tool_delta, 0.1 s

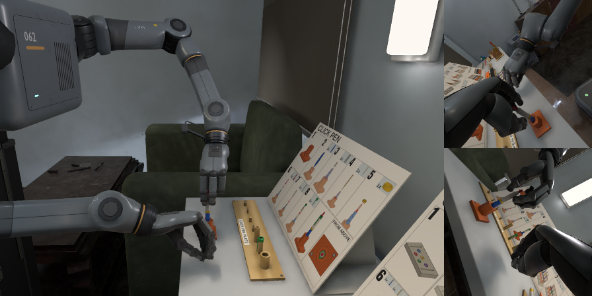R -31 414 558, 56 82 -14, 75 -42 52, 0, tips 17 41 123, 24 52 124, 6 50 124, -13 51 121. L -27 351 705, -1 100 1, -1 -1 100, 24, tips 16 -26 123, 25 -67 125, 6 -67 124, -13 -40 67. Base. Camera 466, 1 30 95, 100 -3 0

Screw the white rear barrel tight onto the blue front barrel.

R500500500t500503500i500498499m500500499r499501500 L501497499502500443499t500500500i500500500m500500500r500500499 B500500500
